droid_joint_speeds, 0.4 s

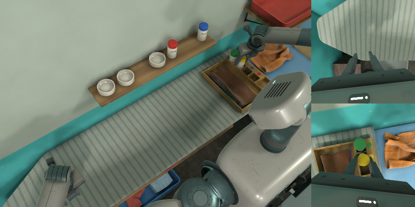R joints 72 77 -95 96 71 -57 48, 557 -593 66, 24 -10 -97, -36 -93 0, 41. L joints 99 86 -118 124 -105 70 -133, 429 490 132, 11 1 -99, 11 -99 0, 45. Torso joints 760. Base. Camera -56 485 1312, 44 -36 -82, -61 -79 2

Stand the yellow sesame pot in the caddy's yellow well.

[-0.03, -0.01, -0.01, -0.02, -0.01, 0.03, 0.00, 0.71, 0.00, 0.00, 0.00, 0.00, 0.00, 0.00, 0.00, 0.65, 0.000, 0.000, 0.000, 0.000]
